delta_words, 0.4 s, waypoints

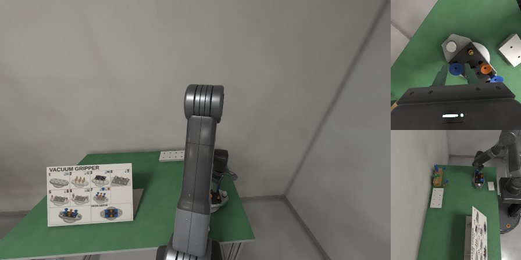R 125 657 499, 0 100 0, -57 0 -82, 42. Base. Camera 1601, 0 49 87, 100 0 0

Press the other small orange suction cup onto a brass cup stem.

R up 14 away 2 tipaway 0 B500500500
